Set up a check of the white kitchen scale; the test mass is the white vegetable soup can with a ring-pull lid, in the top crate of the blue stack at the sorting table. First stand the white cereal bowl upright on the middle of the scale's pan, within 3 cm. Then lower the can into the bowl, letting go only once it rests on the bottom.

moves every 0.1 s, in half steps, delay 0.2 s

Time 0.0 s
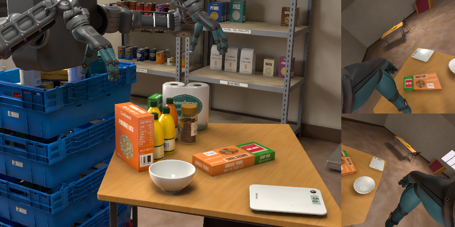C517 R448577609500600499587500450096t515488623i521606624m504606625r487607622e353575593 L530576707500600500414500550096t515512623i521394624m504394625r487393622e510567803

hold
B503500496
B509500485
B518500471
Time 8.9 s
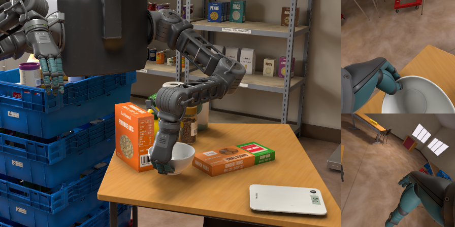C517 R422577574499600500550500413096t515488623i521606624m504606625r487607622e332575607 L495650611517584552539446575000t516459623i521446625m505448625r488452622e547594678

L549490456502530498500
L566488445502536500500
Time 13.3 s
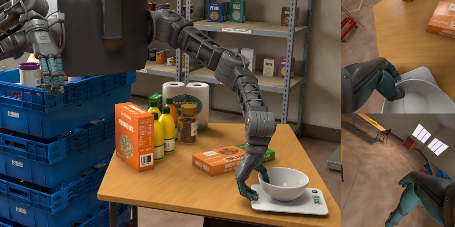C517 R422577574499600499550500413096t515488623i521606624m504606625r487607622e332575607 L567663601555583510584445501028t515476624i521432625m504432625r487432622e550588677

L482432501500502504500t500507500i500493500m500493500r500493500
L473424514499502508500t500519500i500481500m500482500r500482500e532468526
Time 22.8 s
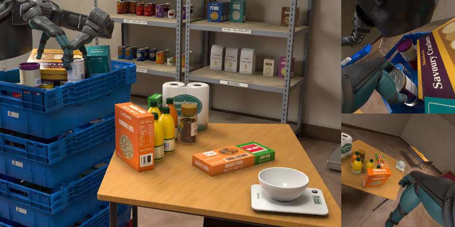C517 R402577666500600499596500471096t515488623i521606624m504606625r487607622e313575628 L397606775500600500582500557061t516489625i521414625m503413625r487418622e413581872

L500410500
L502414500
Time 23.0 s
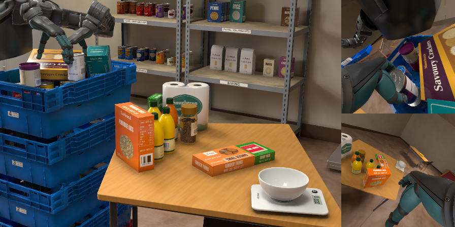C517 R402577666500600499596500471096t515488623i521606624m504606625r487607622e313575628 L397599775500600500582500557061t516489625i521414625m503413625r487420622e415579870

L502426500
L500444500e513472487
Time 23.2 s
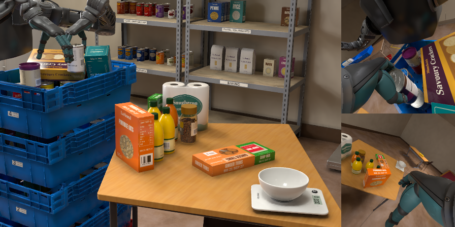C517 R402577666500600499596500471096t515488623i521606624m504606625r487607622e313575628 L397590775500600500582500557061t516489625i521414625m503413625r487421622e417576868

L500462498
L500480500
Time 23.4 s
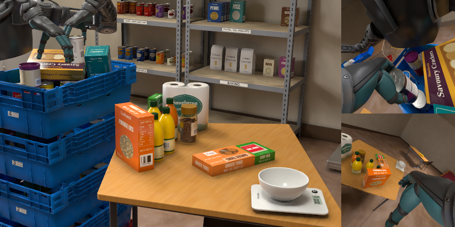C517 R402577666500600499596500471096t515488623i521606624m504606625r487607622e313575628 L397582775500600500582500557061t516489625i521414625m503414625r487421622e419573866

Lt503445479r501507499
hold
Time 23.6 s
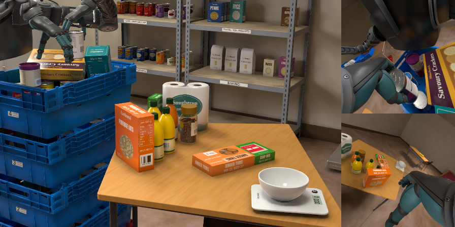C517 R402577666500600499596500471096t515488623i521606624m504606625r487607622e313575628 L397578775500600500582500557061t516489625i521414625m503413625r487421622e420570865

hold
hold
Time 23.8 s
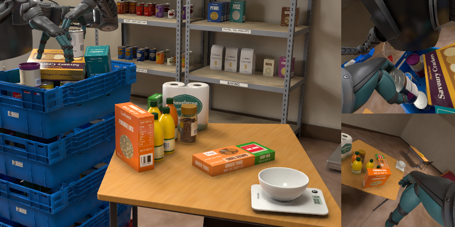C517 R402577666500600499596500471096t515488623i521606624m504606625r487607622e314575628 L397577775500600500582500557061t516489625i521414625m503413625r487421622e420570865

hold
hold
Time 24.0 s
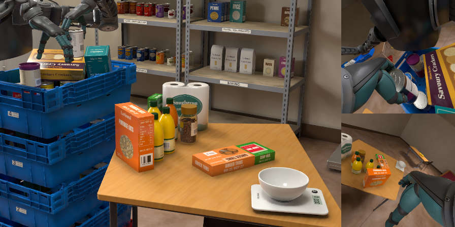C517 R402577666500600499596500471096t515488623i521606624m504606625r487607622e314575628 L397577775500600500582500557061t516489625i521414625m503413625r487421622e420570865

L502498500
hold
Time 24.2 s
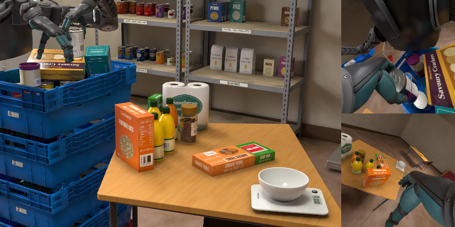C517 R402577666500600499596500471096t515488623i521606624m504606625r487607622e314575628 L397577775500600500582500557061t516489625i521414625m503413625r487421622e420570865

hold
Lt502446479m502521495
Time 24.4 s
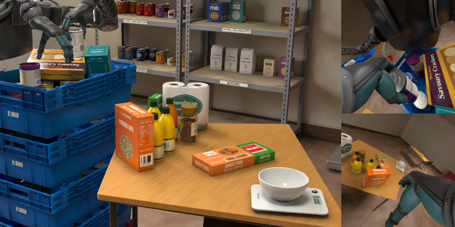C517 R402577666500600499596500471096t515488623i521606624m504606625r487607622e314575628 L397577775500600500582500557061t516489625i521414625m503413625r487421622e420570865

hold
B504499497
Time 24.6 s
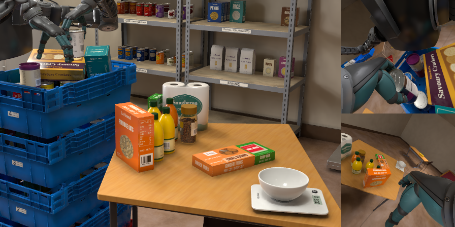C517 R402577666500600499596500471096t515488623i521606624m504606625r487607622e314575628 L397577775500600500582500557061t516489625i521414625m503413625r487421622e420570865

B511497491
B518496485
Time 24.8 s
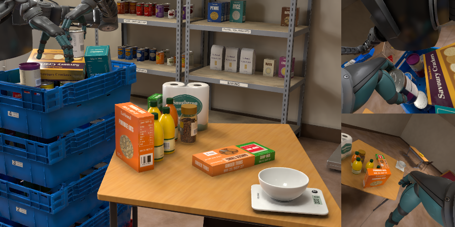C517 R402577666500600499596500471096t515488623i521606624m504606625r487607622e314575628 L397577775500600500582500557061t515490624i521415625m504413625r487421622e420570865

B526495479
B533493473
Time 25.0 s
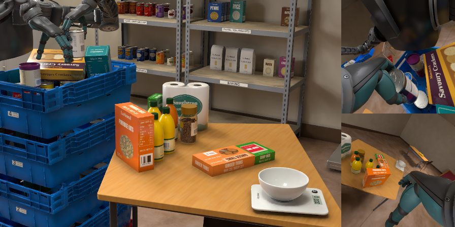C517 R402578665500600499596500470096t515488623i521606624m504606625r487607622e314575627 L399577774500600500583500556061t514490624i522415625m504413625r487421622e423570863

L502498498 B540492467
B547492462
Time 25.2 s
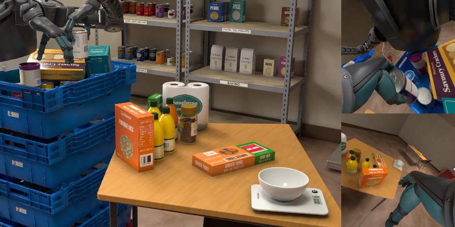C517 R404577660500600499595500468096t515488623i521606624m504606625r487607622e314575625 L404577769500600500584500554061t514490624i522415625m504414625r487421622e430570857

B553492457
B558493454
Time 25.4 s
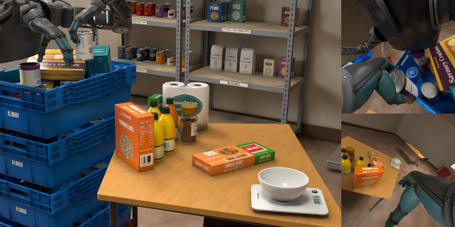C517 R406577652500600499593500463096t515488623i521606624m504606625r487607622e314575622 L411577761500600500587500550061t514490624i522415625m504414625r487421622e441570848

B563495451
B567497448
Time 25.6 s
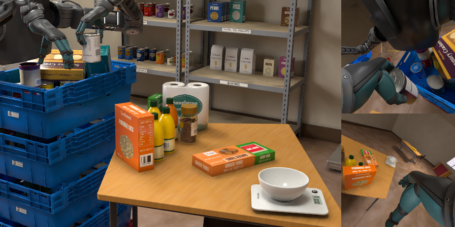C517 R409577642500600499590500457096t515488623i521606624m504606625r487607622e315575618 L420577750500600500590500544061t514490624i522415625m504414625r487421622e456570835

B570500446
B572502445
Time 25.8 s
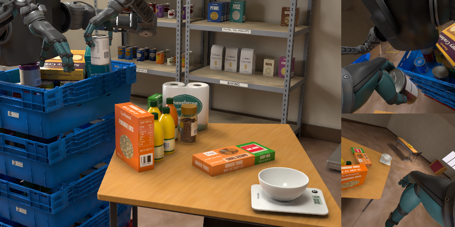C517 R412577631500600499587500451096t515488623i521606624m504606625r487607622e317575614 L431577738500600500593500537061t514490624i522415625m504414625r487421622e473570820

B572505444
B571508444
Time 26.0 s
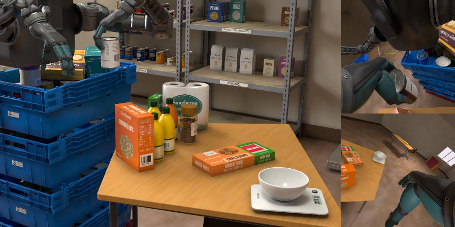C517 R415577619500600499583500444096t515488623i521606624m504606625r487607622e319575610 L443577724500600500595500530061t514490624i522415625m504414625r487421622e491570803

B569511446
B567514448
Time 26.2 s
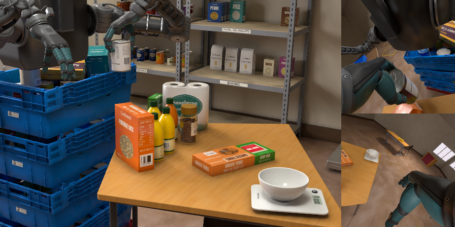C517 R418577608500600499578500437096t515488623i521606624m504606625r487607622e322575607 L455577710500600500598500522061t514490624i522415625m504414625r487421622e509570785

Lt505445479r501507499 B563515450
B558516453
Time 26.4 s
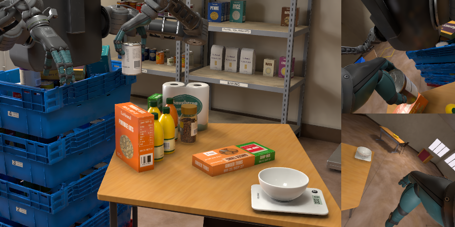C517 R421577598500600499573500431096t515488623i521606624m504606625r487607622e324575605 L466577697500600500599500514061t514490624i522415625m504414625r487421622e526570767

B551517457
B545517461
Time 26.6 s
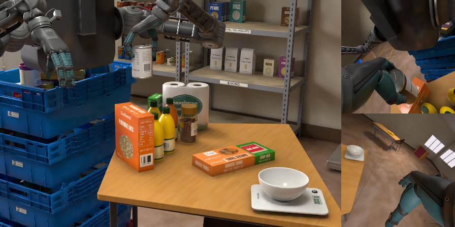C517 R423577590500600499567500426096t515488623i521606624m504606625r487607622e327575603 L476577685500600500600500506061t514490624i522415625m504414625r487421622e541570750

B539515466
B533514471
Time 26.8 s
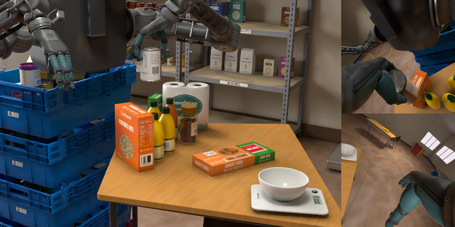C517 R425577583500600499562500422096t515488623i521606624m504606625r487607622e330575603 L483577674500600500600500499061t514490624i522415625m504414625r487421622e553570735

B525512477
B518509483
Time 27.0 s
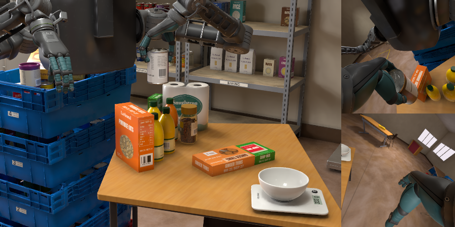C517 R426577578500600500558500418096t515488623i521606624m504606625r487607622e333575603 L489577666500600500600500494061t514490624i522415625m504414625r487421622e562570723

B511505490
B505502496
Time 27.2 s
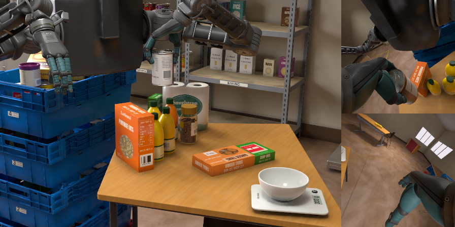C517 R427577575500600499555500416096t515488623i521606624m504606625r487607622e334575603 L493577661500600500600500491061t514490624i522415625m504414625r487421622e568570715

hold
hold
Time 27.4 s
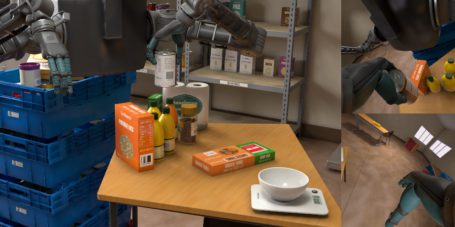C517 R427577574500600500553500415096t515488623i521606624m504606625r487607622e335575603 L495577658500600500599500489061t514490624i522415625m504414625r487421622e571570711

hold
hold
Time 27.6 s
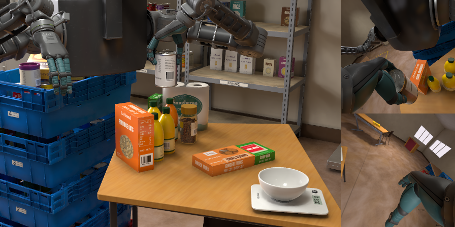C517 R427577573499600499553500415096t515488623i521606624m504606625r487607622e335575603 L495577658500600500599500489061t514490624i522415625m504414625r487421622e571570711

L513502489500490500500
L530510478500482500500t506445479
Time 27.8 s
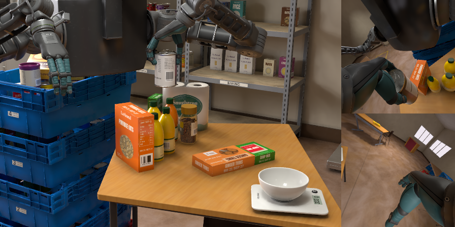C517 R427577574499600500553500415096t515488623i521606624m504606625r487607622e335575603 L495577658500600500599500489061t514490624i522415625m504414625r487421622e571570711

L555522462500474500500
L574530448500472500500
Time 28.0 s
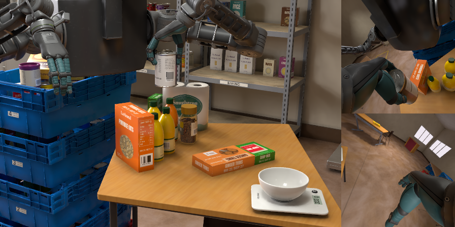C517 R427577573499600499553500415096t515488623i521606624m504606625r487607622e335575603 L496578657500600500600500491061t514490624i522415625m504414625r487421622e571570712

L586534441500472498500
L588534439500472498500
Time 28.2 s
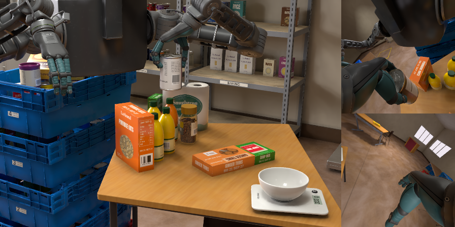C517 R427577574500600500553500415096t515488623i521606624m504606625r487607622e335575603 L501580654500600500600500500061t516490624i522415625m504414625r487421622e572571715

L588534441500472500500e501504514
L590536441500474500500e501502508
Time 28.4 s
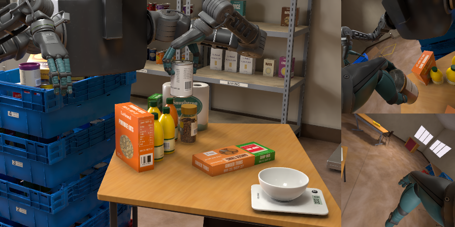C517 R427577574500600499553500415096t515488623i521606624m504606625r487607622e335575603 L510584647500600500599500511061t516490624i522415625m504414625r487421622e572572718

L590536443498476498500
L590536443498476498500
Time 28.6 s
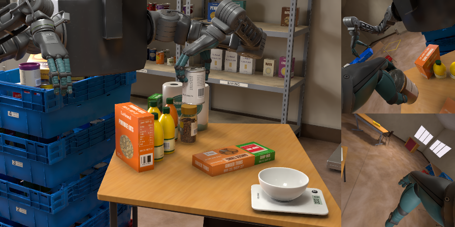C517 R427577574499600499553500415096t515488623i521606624m504606625r487607622e335575603 L519588641499600501598500521061t516490624i522415625m504414625r487421622e572573719

L590538445500476498500
L590540447500476498500
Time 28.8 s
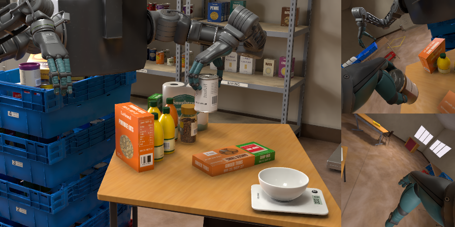C517 R427577574499600499553500415096t515488623i521606624m504606625r487607622e335575603 L529592634500600501595500530061t516490624i522415625m504414625r487421622e572574719

L588540447500476498500
L588540449500476498500
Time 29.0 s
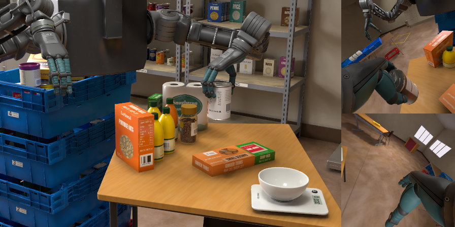C517 R427577574499600499553500415096t515488623i521606624m504606625r487607622e335575603 L539596628500600501592500539061t516490624i522415625m504414625r487421622e571575718

L588540449498474498500e496500474
L590542451498474498500
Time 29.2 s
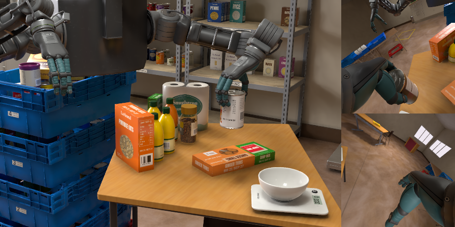C517 R427577574499600499553500415096t515488623i521606624m504606625r487607622e335575603 L548601623500600501588500547061t516490624i522415625m504414625r487421622e571576716

L590544451500474498500
L587546453500474498500
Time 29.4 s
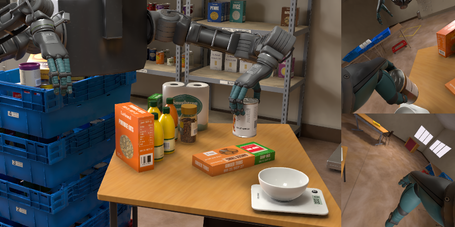C517 R427577573499600499553500415096t515488623i521606624m504606625r487607622e335575603 L558606617500600501583500555061t516490624i522415625m504414625r487421622e570577713

L577548458498474498500
L567548465498476498500
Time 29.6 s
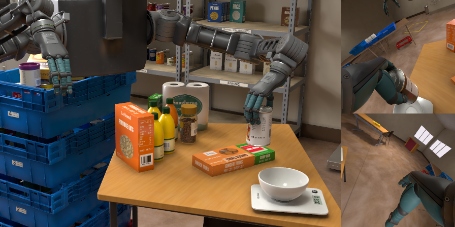C517 R427577574499600500553500415096t515488623i521606624m504606625r487607622e335575603 L567611612500600501578499563061t516490624i522415625m504414625r487421622e569577709

L546542474498480498500
L527532484500484498500
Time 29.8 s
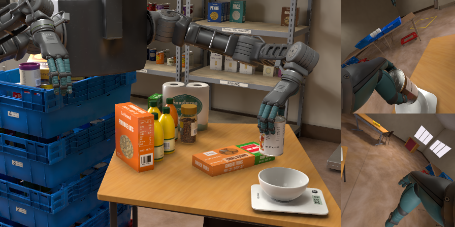C517 R427577573499600499553500415096t515488623i521606624m504606625r487607622e335575603 L576616607500600501571499570061t516490624i522415625m504414625r487421622e568578705

L510516493
L502502496
